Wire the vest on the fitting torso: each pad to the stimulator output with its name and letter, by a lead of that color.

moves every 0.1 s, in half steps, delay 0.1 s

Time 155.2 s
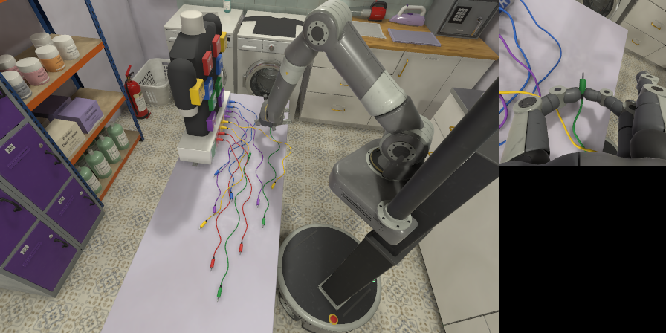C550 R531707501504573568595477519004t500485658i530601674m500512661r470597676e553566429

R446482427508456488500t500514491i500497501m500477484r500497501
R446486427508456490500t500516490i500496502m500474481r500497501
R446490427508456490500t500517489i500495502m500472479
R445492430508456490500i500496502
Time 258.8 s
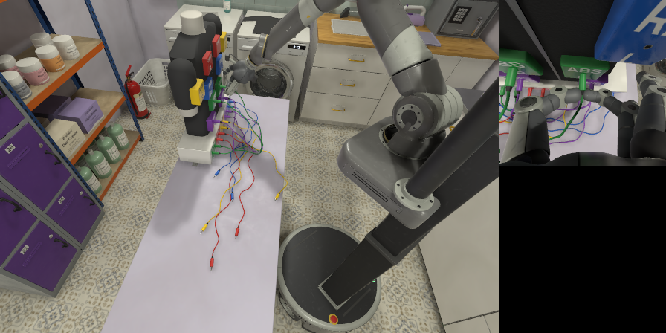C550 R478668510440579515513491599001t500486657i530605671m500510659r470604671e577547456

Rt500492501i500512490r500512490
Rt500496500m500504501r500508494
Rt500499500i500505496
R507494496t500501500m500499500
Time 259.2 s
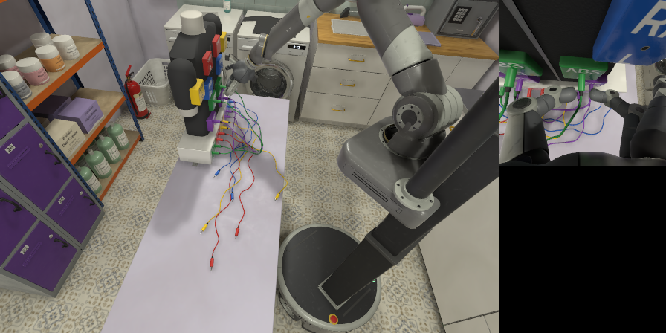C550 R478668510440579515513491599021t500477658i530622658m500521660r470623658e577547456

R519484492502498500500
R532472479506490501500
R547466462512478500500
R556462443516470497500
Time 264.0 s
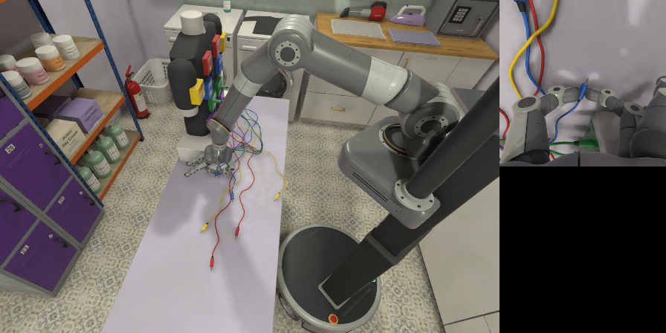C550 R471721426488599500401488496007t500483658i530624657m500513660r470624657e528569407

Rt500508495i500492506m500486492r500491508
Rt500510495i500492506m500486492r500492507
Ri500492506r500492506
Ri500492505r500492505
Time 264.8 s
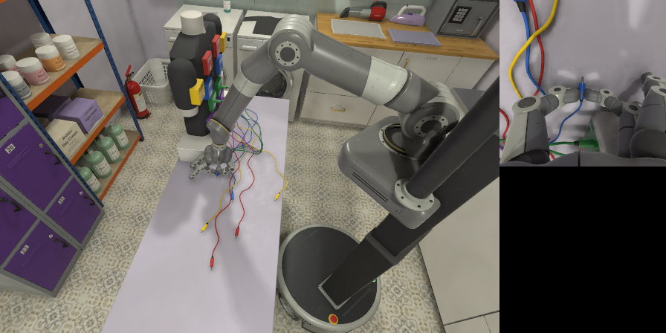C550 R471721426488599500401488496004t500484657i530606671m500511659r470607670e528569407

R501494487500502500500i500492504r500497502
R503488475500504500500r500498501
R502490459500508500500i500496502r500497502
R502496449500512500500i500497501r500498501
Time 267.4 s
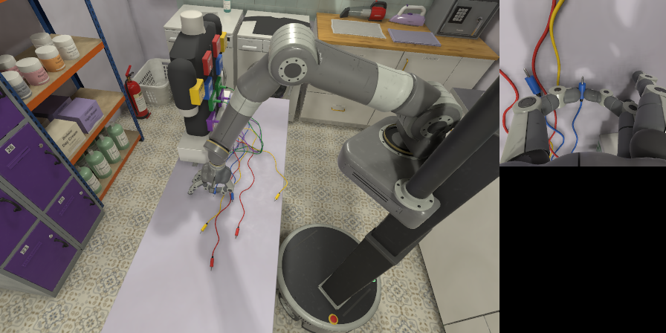C550 R471721402488599502402487515004t500484658i530595676m500511660r470596676e526566386

Rt500495500i500523487m500507500r500523486
Rt500495500i500521486m500508500r500519488
Rt500495501i500517488m500507501r500513489
Rm500503501
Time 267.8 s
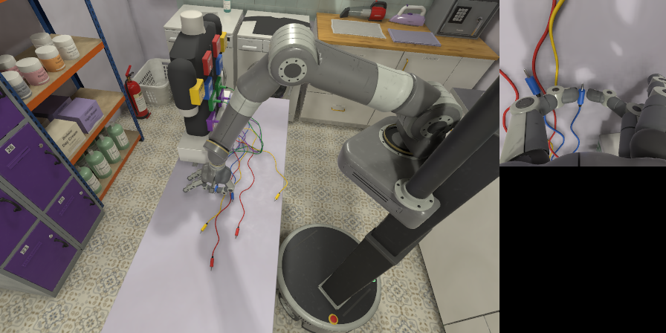C550 R471721402488599502402488515013t500481657i530618663m500517660r470619662e526566386

Rm500500501r500504496
Rm500499500
Rr500505496
R500500502494500501500r500505496
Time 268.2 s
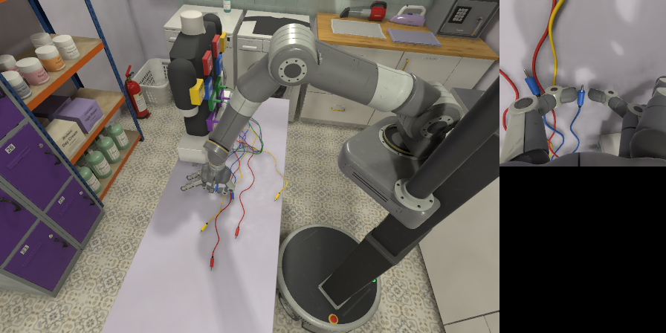C550 R471721402488599502402488515016t500479658i530624657m500519661r470620661e526566386

R503500504480498504500r500505496e508496576
R504498507471496506500r500502498
R502496510467494507500
R500496510465494507500
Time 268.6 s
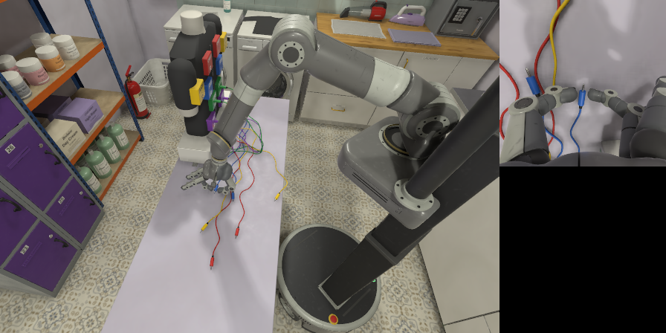C550 R471721402485598487402487515016t500479658i530624657m500518660r470624657e528566400

R500496508463496508500t500501500
R500498508463496508500
R498500511465496507500
R500502508465496507500
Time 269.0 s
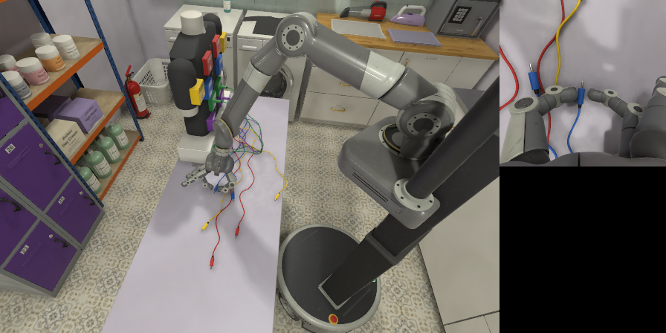C550 R471720403482591462402486515016t500479658i530624657m500518660r470625657e535572427

R499504506463496508500
R500504508469496507500
R501504506482498504500
hold
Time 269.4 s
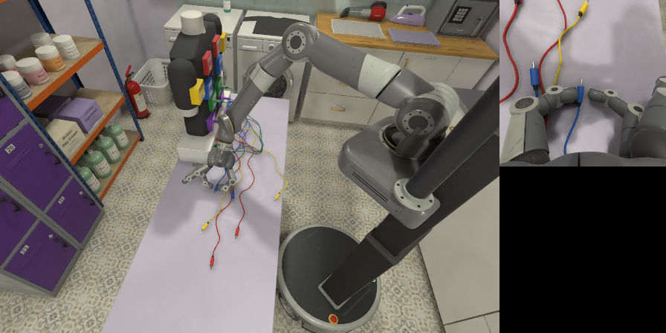C550 R471720404479579442402485515015t500480658i530624657m500518660r470625657e542584443

hold
R500502500t500499501
R500500502
R505500513500508500500
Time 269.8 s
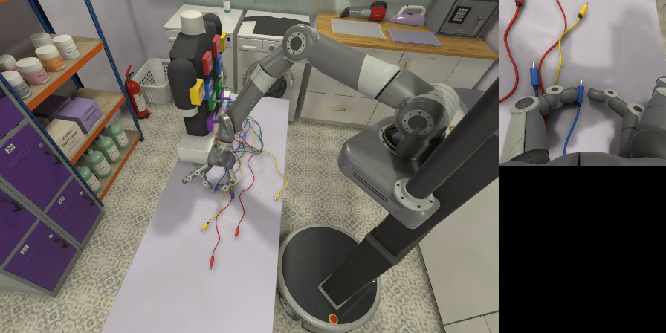C550 R471720404479578441402485515015t500480657i530624657m500518660r470625657e543586445

R509500523500514500500
R506502519
R501504506
R500506498
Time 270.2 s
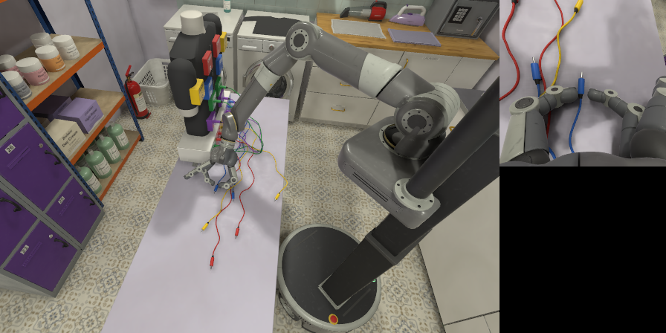C550 R472720408475578442403485521015t500480658i530624657m500518660r470625657e545585447

hold
R500504500t500499501
hold
Rt500503501m500496500
Rt500504501m500495500
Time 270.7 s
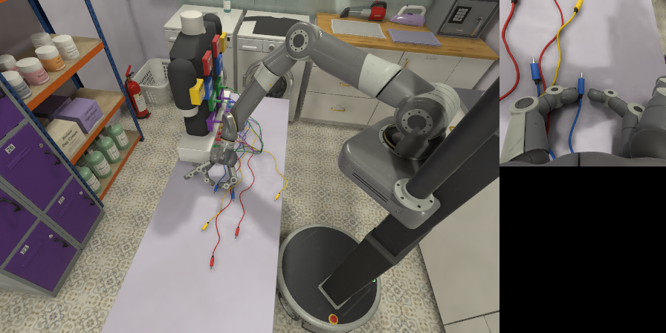C550 R472720407476578442403486521015t500480657i530624657m500518660r470625657e545585447

Rm500495500
Rt500504501m500495500
Rm500495500
Rt500503501m500495500
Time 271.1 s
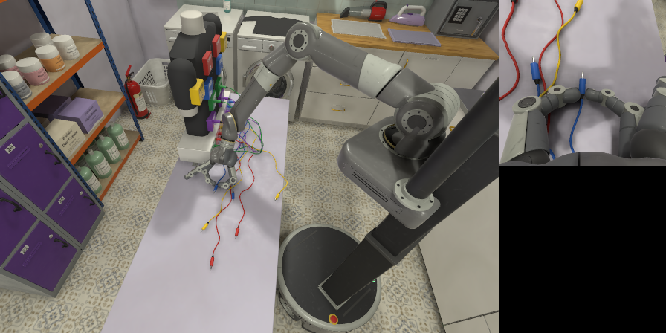C550 R472720408476578442403486521007t500484657i530624657m500514660r470625657e545585447

Rt500502498i500499501m500494496r500499501
Rt500509494i500495504m500483489r500494505
Rt500515489i500493506m500474480r500493506
Rt500517488i500493506m500472478r500493506
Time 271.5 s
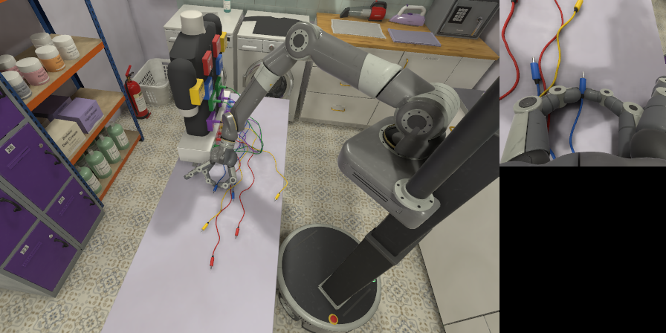C550 R472720408476578443403485521004t500484658i530623658m500512661r470624658e545585447

Rt500518488i500492506m500470478r500492506
Ri500492506r500492506
R500502498t500518488i500492506r500492506
R502490500500502500500i500492505r500492505
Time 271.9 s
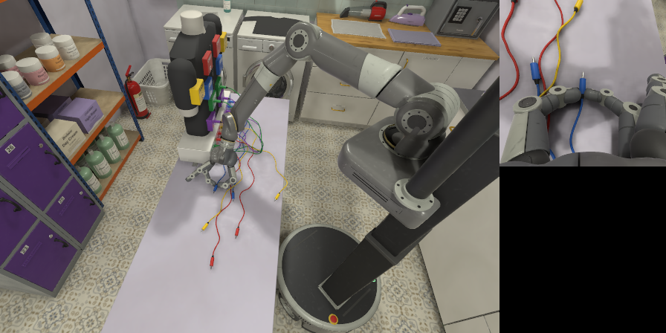C550 R472720408475578443403485521004t500485658i530614666m500512661r470615665e545585447

R504474499500506500500i500492505r500492505
R507448505500516500500r500492505
R513426512500528500500t500516490i500493504m500474482r500492505
R519410521500538502500t500513492i500492504m500479486r500492505e558410525
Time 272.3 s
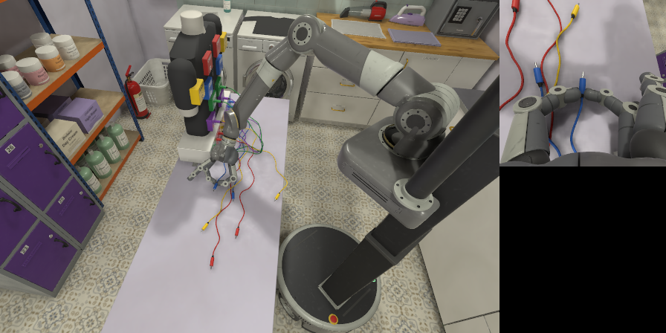C550 R472717408473578444404485525004t500485658i530606671m500512661r470607670e548579449

R525402530500542502500t500509495m500484490r500491505
R529400539500544500500i500495502r500495502
R530404545498544500500t500511493i500496501m500482488r500498500
R529408551498544500500t500513492i500497501m500479486
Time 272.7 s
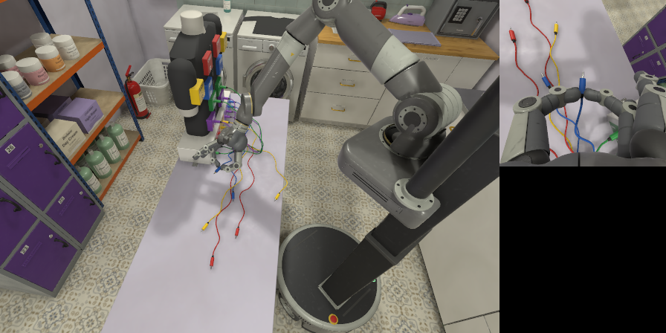C550 R477694415455578457418484555004t500485658i530597675m500512661r470597676e564558455

R526412558500544500500t500515491i500498501m500477484r500498501
R523416563500544500500t500516489m500474481
R522418567500544500500t500518488m500471479
R519422574500542500500t500519487m500470477
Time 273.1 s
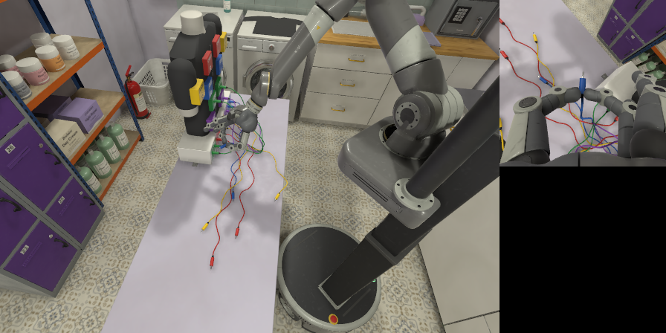C550 R483674428443578475442484580004t500485658i530595676m500512661r470596676e584544457

R516426576500542502500
R508430580500544502500
R505434585500544500500
R496438587502544500500
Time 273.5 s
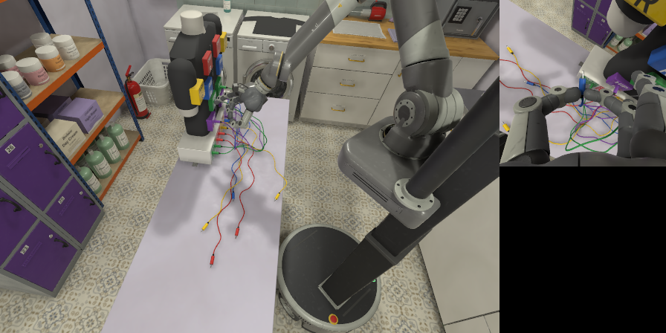C550 R486657445438578495472483595003t500485659i530594677m500512661r470595677e598532452

R485444587502542500500e486456444
R474456579502538500500e467470448
R465470569502534502500e451482453
R462484545502522502500e453494471
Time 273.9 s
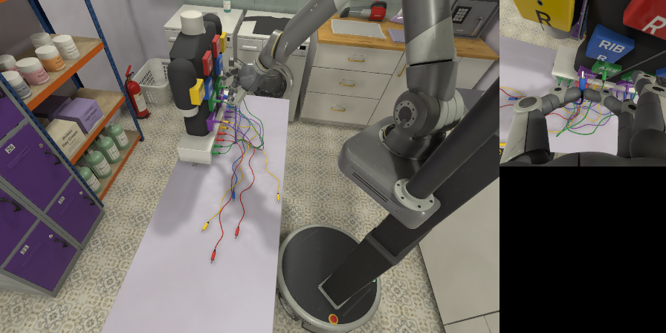C550 R484646464439578515503483599003t500484659i530594677m500511661r470595677e595522440

R466496523e465506491
R482500512
hold
hold
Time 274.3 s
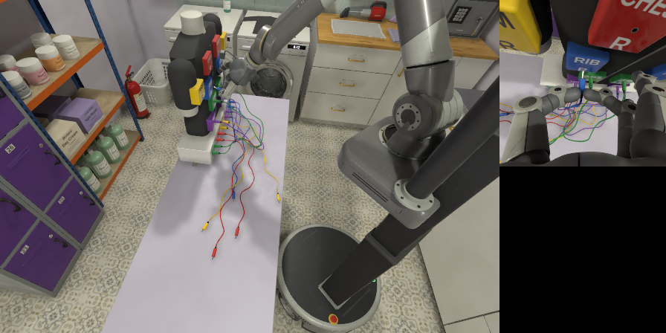C550 R478644471441578521512483598003t500484659i530594677m500511661r470595677e587522436

Rt500520485m500472478
hold
R498500500500502498500
R496498503501504496500e496504503
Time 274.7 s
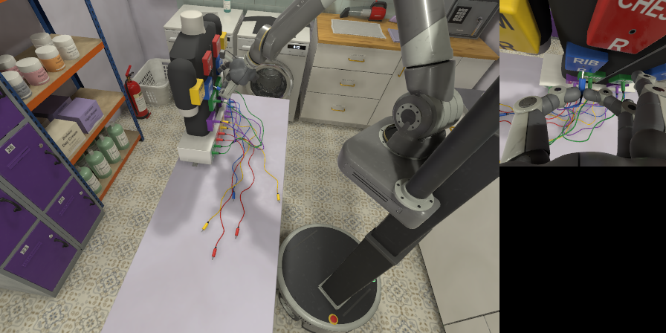C550 R477644471441577522512482598003t500484659i530594677m500511661r470595677e588522436

R496500501500504492500e497506507
R498502498498502488500e496508509
R496502499498502488500
R495502497498502488500
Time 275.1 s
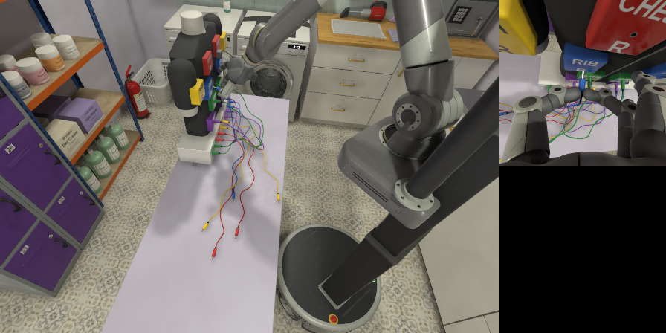C550 R477644471445581523514482597003t500484659i530594677m500511661r470595677e587523437

R496500499498504488500
R498500500498504488500e491508506
R496500499498502488500m500472479
R493500497500504488500
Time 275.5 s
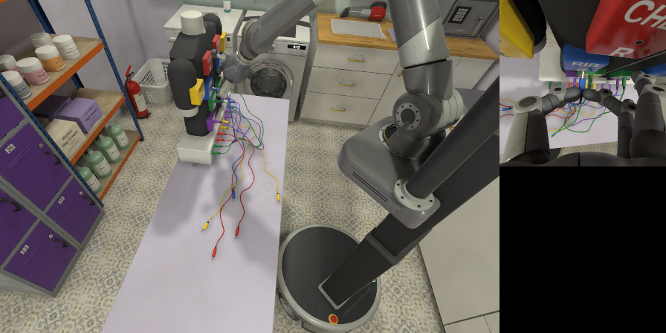C550 R476645471453586522515482597003t500484659i530594677m500511661r470595677e586526440

R494500501500504488500e490516512
R492500502
R492500502
R494498501
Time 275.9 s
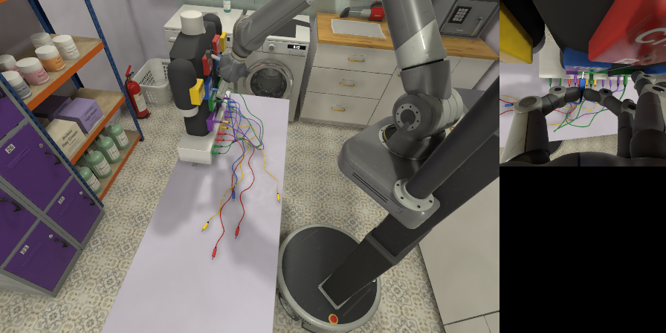C550 R475645471460589523515482597003t500484659i530594677m500511661r470595677e584529442

R496498499
R494498499
hold
hold
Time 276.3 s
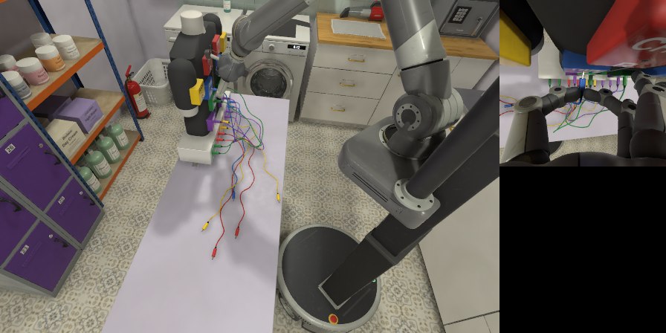C550 R474645472461589523515482597003t500484659i530594677m500511661r470595677e583529443

hold
R498494498t500520484m500472480
R498490500498498502500
R498488500
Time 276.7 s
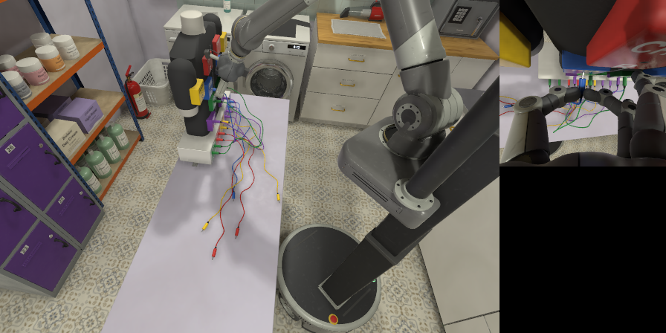C550 R474645472461589523515482597003t500484659i530594677m500511661r470595677e583529443

hold
R496494501
R494496501
R492496502
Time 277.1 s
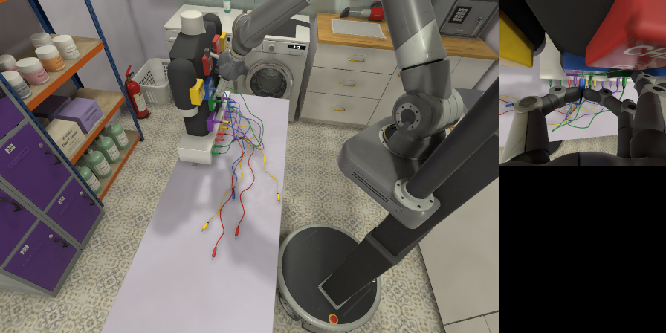C550 R474644472460589522515483597003t500484659i530594677m500511661r470595677e584529443

R488496502
R488496502
R488496502
R492498502
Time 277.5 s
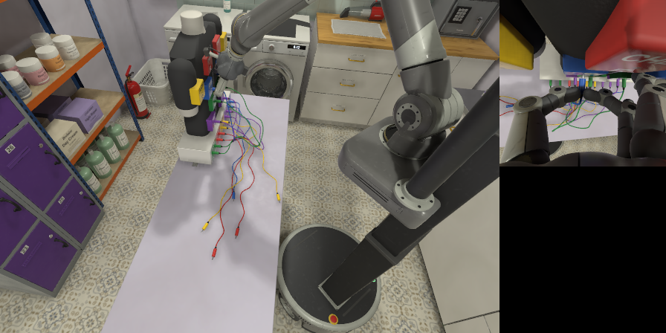C550 R473643472460589522515483597003t500484659i530594677m500511661r470595677e584530444

Rm500473481
R492498502
hold
R494498501
